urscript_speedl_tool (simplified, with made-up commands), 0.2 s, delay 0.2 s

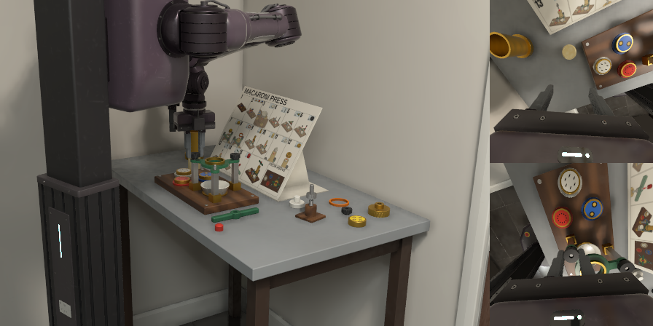R -138 496 1744, 0 100 0, 92 0 38, 27. L -226 469 1975, 0 100 0, 8 0 -100, 70. Base. Camera 630, 0 29 96, 100 -2 0

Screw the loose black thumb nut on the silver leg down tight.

right: speedl(in_tool([0.000, 0.000, 0.000, 0.00, 0.00, 0.02]), a=5)
right: rq_move(167)
left: speedl(in_tool([0.000, 0.000, 0.000, 0.00, 0.00, 0.00]), a=5)
left: rq_move(94)
set_base([0.000, 0.000, 0.00])
